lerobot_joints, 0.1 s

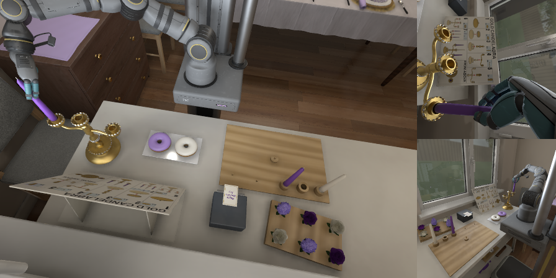R joints 92 57 65 52 -11 68 -99, 410 -458 1097, 28 -34 -90, 79 61 2, 10, tips 14 28 104, 18 50 105, 4 50 105. Torso joints 576. Base. Camera 775 108 1597, -52 -3 -86, -15 99 5
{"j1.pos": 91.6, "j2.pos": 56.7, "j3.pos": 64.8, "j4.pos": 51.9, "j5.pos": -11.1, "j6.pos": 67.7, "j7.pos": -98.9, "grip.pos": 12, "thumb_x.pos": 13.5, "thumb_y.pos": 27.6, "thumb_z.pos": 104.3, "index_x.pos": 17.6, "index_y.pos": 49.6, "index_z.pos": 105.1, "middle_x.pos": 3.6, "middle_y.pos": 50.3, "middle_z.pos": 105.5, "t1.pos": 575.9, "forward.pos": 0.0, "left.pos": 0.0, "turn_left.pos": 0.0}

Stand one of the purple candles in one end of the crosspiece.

{"j1.pos": 92.2, "j2.pos": 57.4, "j3.pos": 65.6, "j4.pos": 53.2, "j5.pos": -12.4, "j6.pos": 66.8, "j7.pos": -98.8, "grip.pos": 0, "thumb_x.pos": 14.2, "thumb_y.pos": 35.3, "thumb_z.pos": 102.2, "index_x.pos": 17.5, "index_y.pos": 44.7, "index_z.pos": 103.9, "middle_x.pos": 3.9, "middle_y.pos": 46.8, "middle_z.pos": 103.8, "t1.pos": 577.1, "forward.pos": -0.1, "left.pos": 0.1, "turn_left.pos": 0.0}
